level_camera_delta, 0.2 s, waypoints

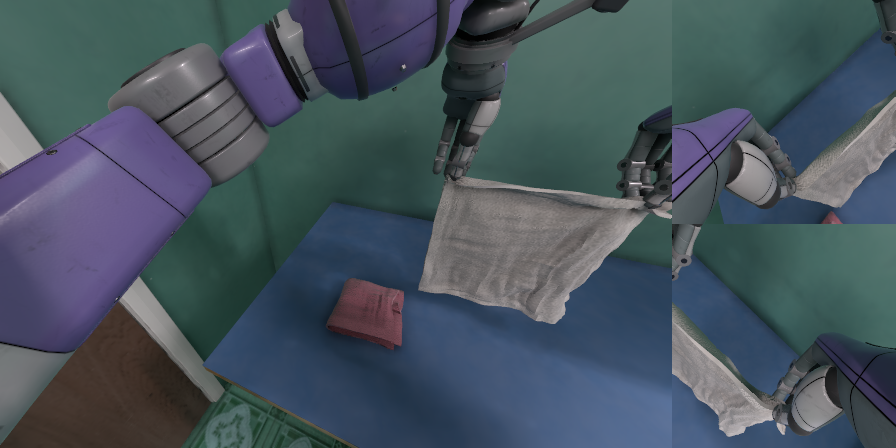R 374 129 239, -3 98 -19, 17 19 97, 0, tips 14 41 123, 21 56 125, 4 55 125, -12 52 122. L 180 130 316, -10 98 -16, -51 -19 -84, 0, tips 16 -43 123, 21 -56 126, 4 -53 124, -12 -50 122. Base. Head 14 36. Camera 1201, 0 58 81, 100 0 0

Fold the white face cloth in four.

R516502474499500500500t502511496i499492497m500497499r500500500 L516502474499500501500t501490497i499509497m500501500r500499500 B500500500 E501500
